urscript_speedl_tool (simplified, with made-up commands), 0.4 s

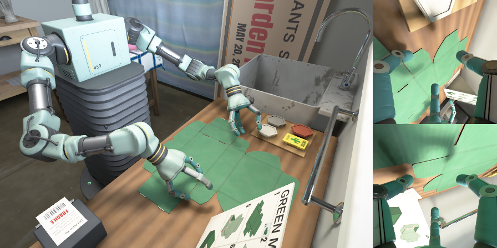R 34 534 406, 71 70 -9, 67 -62 42, 85, tips 0 -51 146, 44 25 147, -44 25 147. L 242 531 668, 28 70 -65, 84 -51 -18, 86, tips 0 51 147, 44 -25 146, -44 -25 146. Base. Camera 1362, 0 60 80, 100 0 0

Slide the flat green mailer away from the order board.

right: speedl(in_tool([0.006, -0.020, 0.015, 0.00, 0.00, 0.00]), a=5)
right: rq_move(101)
right: set_thumb([0.000, 0.000, 0.000])
right: set_index([0.000, 0.000, 0.000])
right: set_middle([0.000, 0.000, 0.000])
left: speedl(in_tool([0.008, -0.020, 0.020, 0.02, 0.01, -0.01]), a=5)
left: rq_move(101)
left: set_thumb([0.000, 0.000, 0.000])
left: set_index([0.000, 0.000, 0.000])
left: set_middle([0.000, 0.000, 0.000])
set_base([0.000, 0.000, 0.000])
